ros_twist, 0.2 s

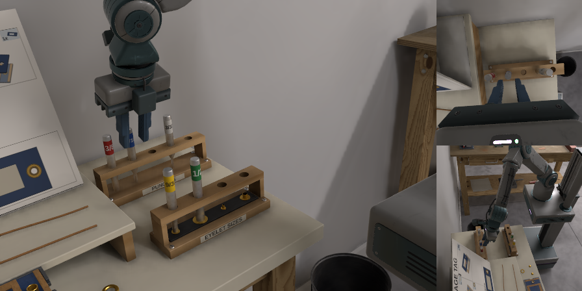R 515 408 116, 28 2 -96, 6 -100 0, 26. Camera -175 662 448, 76 -47 -45, -55 -83 -6

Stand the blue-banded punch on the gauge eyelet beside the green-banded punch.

twist: {linear: {x: 0.069, y: 0.006, z: -0.032}, angular: {x: 0.00, y: 0.00, z: 0.00}}
gripper: {position: 0.026}
